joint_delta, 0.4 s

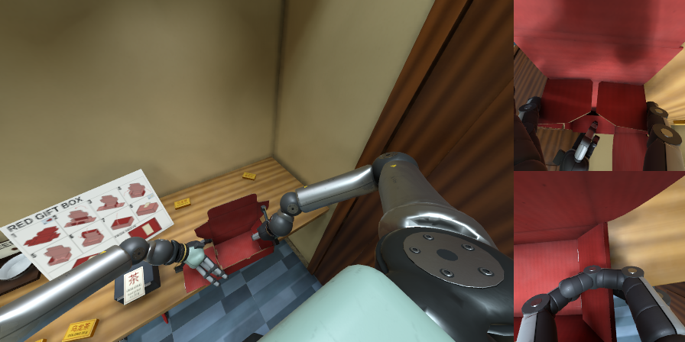R joints 66 63 -106 119 -40 -45 -135, 455 -278 831, 42 -1 -91, -10 -99 -3, 26, tips 0 -22 141, 23 -22 97, 0 22 144, -23 23 143. L joints 62 25 -97 83 -36 7 -45, 481 -71 821, -7 -67 -74, 99 -11 0, 126, tips 0 71 147, 23 -103 129, 0 -83 142, -23 -103 128. Torso joints 813. Base. Camera 126 -45 1548, 64 -39 -66, -52 -86 0

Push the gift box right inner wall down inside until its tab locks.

R498498499499505501499494t500511504i500500500m500506504r500509504 L498497499499501498500496t500490504i500500500m499517506r500500500 B500500500
